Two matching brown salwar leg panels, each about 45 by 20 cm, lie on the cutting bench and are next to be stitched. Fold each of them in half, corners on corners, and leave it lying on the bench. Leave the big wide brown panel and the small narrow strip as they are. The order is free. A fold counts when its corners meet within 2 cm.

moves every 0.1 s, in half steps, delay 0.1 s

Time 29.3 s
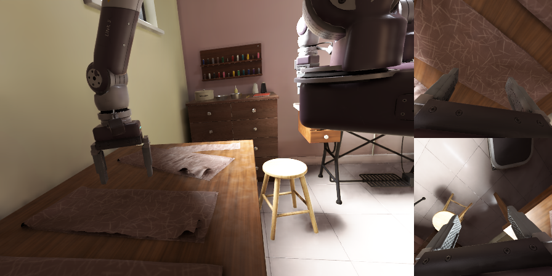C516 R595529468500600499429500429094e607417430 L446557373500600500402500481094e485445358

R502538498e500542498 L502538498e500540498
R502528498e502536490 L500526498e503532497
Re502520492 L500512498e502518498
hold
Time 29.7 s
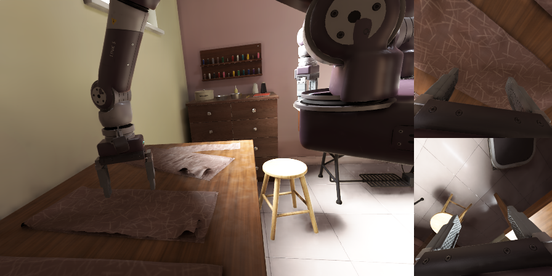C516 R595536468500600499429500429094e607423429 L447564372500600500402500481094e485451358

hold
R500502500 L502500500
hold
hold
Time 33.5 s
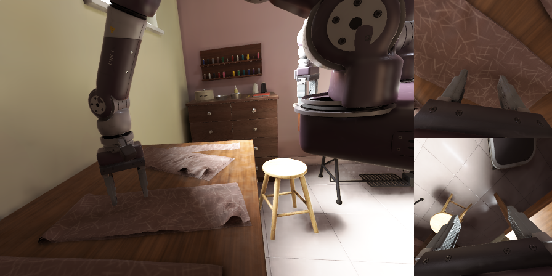C516 R595536468500600499429500429094e607424428 L443567371500600502407501464060e483455356

L402490497527508508500
L404494497528508510500
L408494498530508513500
L416496498530506513497
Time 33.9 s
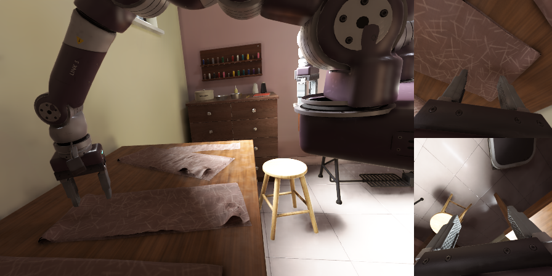C516 R595536468500600499429500429094e607424428 L421565370496598521405502470060e475465348

L437498498524504511500
L459498499517502508500
L479498502509500506500
L496498501503500503500
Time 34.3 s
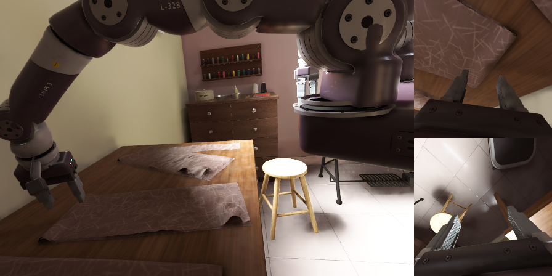C516 R595536468500600499429500429094e607424428 L407565370491592538403501475057e471476342

hold
hold
hold
hold
L500508500498498500500
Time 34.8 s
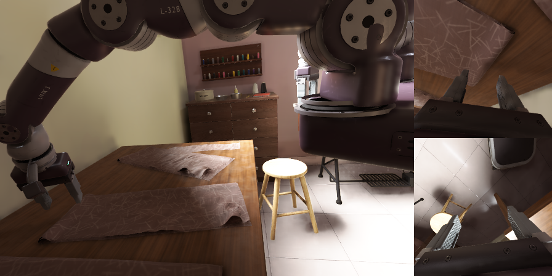C516 R595536468500600499429500429094e607424428 L406565370490592539403500475057e471477342

L500518500496496499500
L500526500492494498500
L502528500490494498500
L502526500492494498500
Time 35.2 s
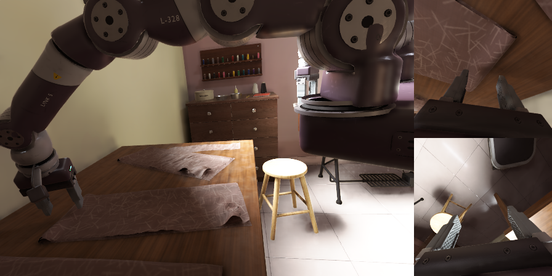C516 R595536468500600499429500429094e607424428 L406570370490594534404500471057e470481343

L502522500494494499500
L502516500494496499500
L502512500496498501500
L502504500498498502500
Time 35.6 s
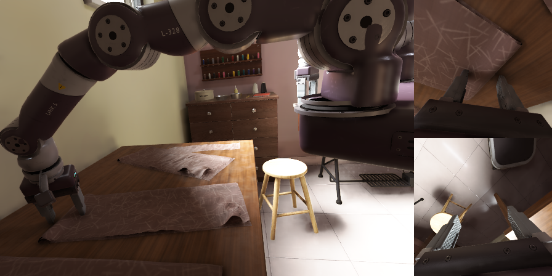C516 R595536468500600499429500429094e607424428 L405574370490595530405500468057e470484345

hold
hold
hold
L508502500500500500489
L514502503500500498478
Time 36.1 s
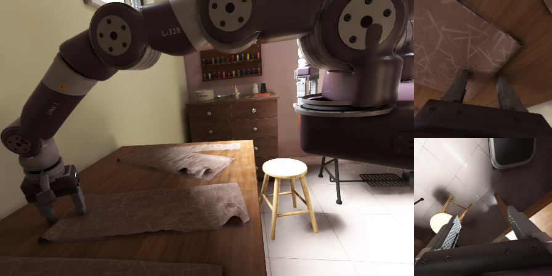C516 R595536468500600499429500429094e607424428 L406574370490595529405500467057e470484345

L516502503
L516502503500500498490
L516502503501500496490
L515502505503500495490
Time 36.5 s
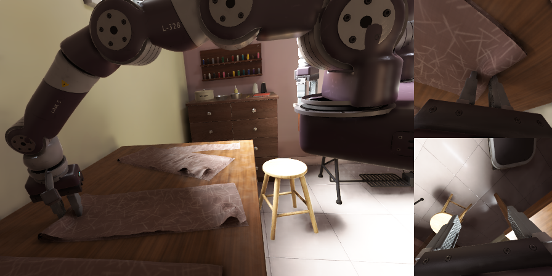C516 R595536468500600499429500429094e607424428 L408575371491595529406501467025e470482346

L517502506504500493490
L516502503502500492492
L516502503502500492492
L516500503504500491500
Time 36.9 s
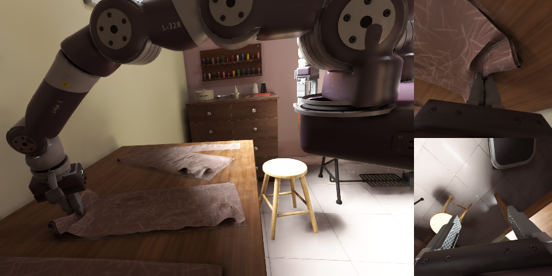C516 R595536468500600499429500429094e607424428 L410575372495595531406506467007e470482346

L514500503
hold
hold
hold
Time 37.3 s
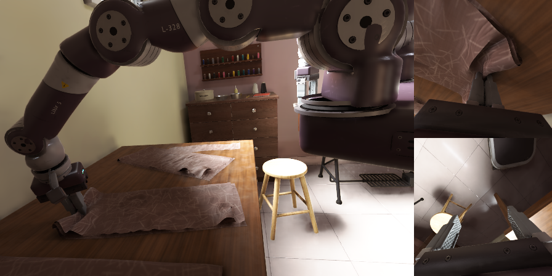C516 R595536468500600499429500429094e607424428 L412574373499595533406510467007e470482345

L508488500
L513472499498502500500
L518452500498504502500
L525438499495506503500
L537428500493510505500
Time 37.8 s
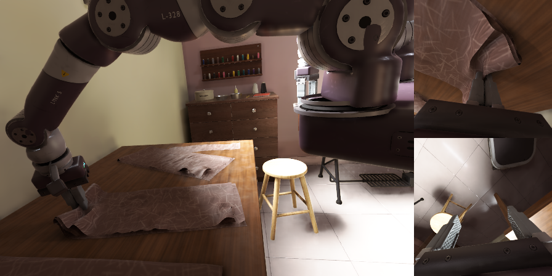C516 R595536468500600499429500429094e607424428 L414569372499595532406509468007e471476346

L549424501489514506500
L560426499486520507500
L568434499484524509500
L572442500483526513500
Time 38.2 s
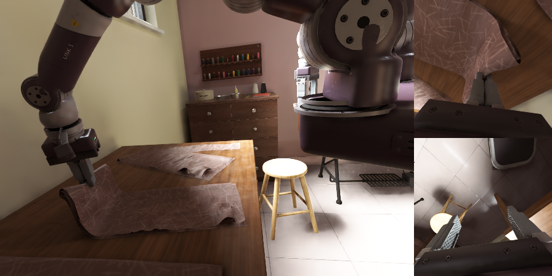C516 R595536468500600499429500429094e607424428 L424554372497597524403502478007e479456348

L576452500482528515500
L580464499484528515500
L580472497486526517500
L584480498489526520500
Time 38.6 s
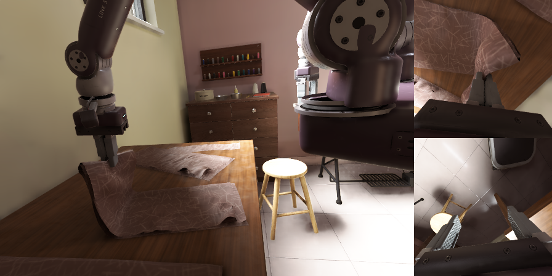C516 R595536468500600499429500429094e607424428 L440544372489598514401490498006e493439351

L588488499491526521500
L591496498496526520500
L590504500502524519500
L588512499504520517500
